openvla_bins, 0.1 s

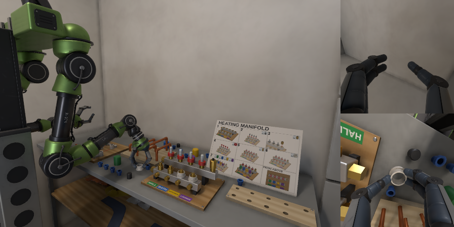R -159 273 938, -6 98 18, -99 -8 12, 24, tips 0 -20 144, 12 21 146, -12 21 146. L -564 -14 1250, 50 -58 64, 26 81 53, 44, tips 0 31 145, 12 -30 147, -12 -30 147. Base. Camera 481, 0 -99 -17

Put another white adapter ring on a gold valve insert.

140 119 121 128 125 128 18 128 128 129 128 128 128 128 128 128 128 128 128 128 128 128 90 128 128 128 128 128 128 128 128 128 128 128 128
